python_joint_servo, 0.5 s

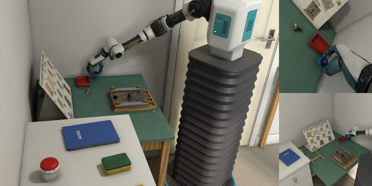R joints -13 56 62 40 -28 18, 290 -728 55, -10 -16 -98, 87 -50 0, 35, tips 15 21 124, 24 71 126, 6 71 125, -10 40 58, -21 41 53. Torso joints 452. Base. Camera 1473 763 978, -64 -59 -49, -70 71 6
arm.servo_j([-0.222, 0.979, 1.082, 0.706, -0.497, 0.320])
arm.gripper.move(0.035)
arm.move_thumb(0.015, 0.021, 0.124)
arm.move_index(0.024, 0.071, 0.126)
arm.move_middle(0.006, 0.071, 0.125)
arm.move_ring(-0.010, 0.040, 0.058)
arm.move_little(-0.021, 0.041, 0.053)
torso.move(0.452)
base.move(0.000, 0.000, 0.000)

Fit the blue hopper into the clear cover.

arm.servo_j([-0.285, 0.969, 1.418, 0.590, -0.608, 0.338])
arm.gripper.move(0.020)
arm.move_thumb(0.016, 0.031, 0.122)
arm.move_index(0.023, 0.065, 0.125)
arm.move_middle(0.006, 0.067, 0.124)
arm.move_ring(-0.010, 0.041, 0.057)
arm.move_little(-0.021, 0.041, 0.052)
